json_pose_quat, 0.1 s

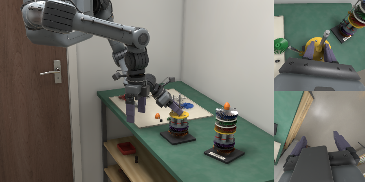R 464 -266 309, 0 0 -100, 0 -100 0, 94. L 488 214 149, 67 31 -68, 41 -91 -1, 34. Base. Camera 1003 -1564 893, -36 87 -33, 92 38 0
{"right": {"position": [0.464, -0.266, 0.309], "rotation": [0.000, 1.000, 0.000, 0.000], "gripper": 0.094}, "left": {"position": [0.488, 0.214, 0.149], "rotation": [0.088, -0.895, -0.192, -0.393], "gripper": 0.034}, "base": [0.000, 0.000, 0.000]}

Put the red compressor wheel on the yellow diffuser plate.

{"left": {"position": [0.476, 0.211, 0.155], "rotation": [0.088, -0.894, -0.192, -0.395]}}
